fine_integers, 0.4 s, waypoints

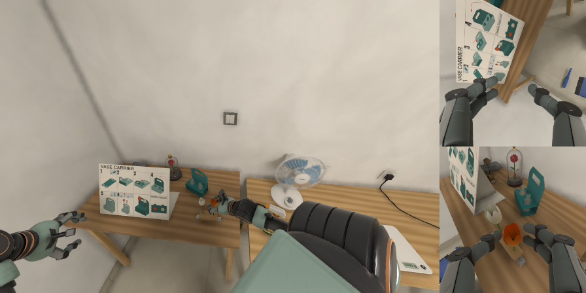R 465 -344 162, 80 4 -60, 5 -100 0, 35, tips 0 -27 145, 12 25 146, -12 24 147. L 611 124 320, 48 -33 -81, -71 40 -58, 50, tips 0 34 145, 12 -33 146, -12 -33 146. Base. Head -43 35. Camera 117 -61 829, 60 -56 -58, -68 -73 0
46488,-34404,16204,-27910,-648,-13902,3459,0,-2687,14501,1151,2520,14643,-1151,2445,14678,61098,12445,32004,-13780,23994,-7983,4969,0,3424,14547,1151,-3259,14644,-1152,-3251,14640,0,0,0,-7491,6129

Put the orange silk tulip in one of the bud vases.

46479,-34411,16199,-27910,-647,-13899,2144,0,-2048,14501,1152,1718,14642,-1151,1791,14677,61109,12450,31999,-13785,23994,-7994,4945,0,3422,14553,1152,-3289,14647,-1152,-3281,14643,0,1,-2,-7487,6130
